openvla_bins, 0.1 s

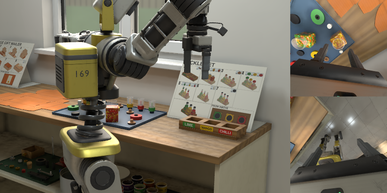R 164 -79 1441, -1 97 23, 37 21 -90, 110. L -285 -96 2298, -1 97 22, 5 -22 97, 62. Base. Camera 1427, 1 -97 -23

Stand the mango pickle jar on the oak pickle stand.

128 128 128 128 128 128 255 128 134 129 128 128 128 144 128 128 128
